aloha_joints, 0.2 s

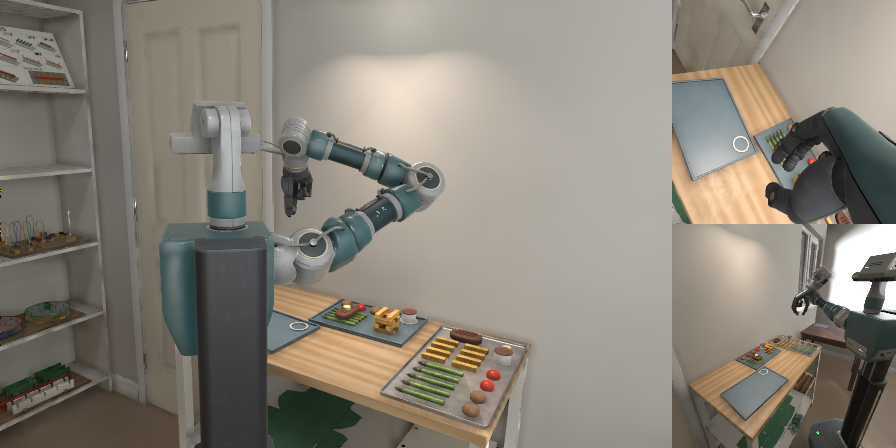R joints 136 63 -83 134 102 -105 83, 348 -175 438, 0 2 -100, 97 -24 0, 19, tips 15 31 124, 23 64 125, 6 64 125, -10 40 65, -21 39 59. Torso joints 747. Base. Camera -922 28 691, 95 -24 -22, -24 -97 3
[2.379, 1.097, -1.446, 2.330, 1.782, -1.838, 1.453, 0.19, 0.015, 0.031, 0.124, 0.023, 0.064, 0.125, 0.006, 0.064, 0.125, -0.010, 0.040, 0.065, -0.021, 0.039, 0.059, 0.747, 0.000, 0.000, 0.000]

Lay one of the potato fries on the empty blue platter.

[2.380, 1.299, -1.494, 2.314, 1.683, -1.865, 1.263, 0.25, 0.015, 0.027, 0.124, 0.024, 0.066, 0.125, 0.006, 0.066, 0.125, -0.010, 0.040, 0.065, -0.021, 0.039, 0.060, 0.747, 0.000, 0.000, 0.000]
